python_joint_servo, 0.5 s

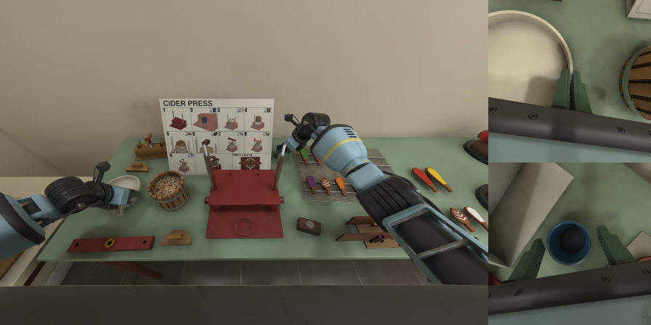R joints 82 15 -41 48 -123 72 -33, 705 -170 43, 29 35 -89, 76 -65 -1, 76. L joints 48 73 -47 111 -128 47 30, 495 403 22, 53 -11 -84, -19 -98 1, 3. Torso joints 439. Base. Head 0 48. Camera 174 0 550, 67 0 -74, 0 -100 0
right.servo_j([1.428, 0.259, -0.723, 0.840, -2.153, 1.252, -0.579])
right.gripper.move(0.076)
left.servo_j([0.836, 1.282, -0.816, 1.929, -2.226, 0.815, 0.521])
left.gripper.move(0.003)
torso.move(0.439)
base.move(0.000, 0.000, 0.000)
head.move(-0.002, 0.836)

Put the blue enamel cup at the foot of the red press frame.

right.servo_j([1.431, 0.244, -0.727, 0.807, -2.154, 1.233, -0.592])
right.gripper.move(0.036)
left.servo_j([0.835, 1.283, -0.816, 1.930, -2.224, 0.813, 0.522])
left.gripper.move(0.000)
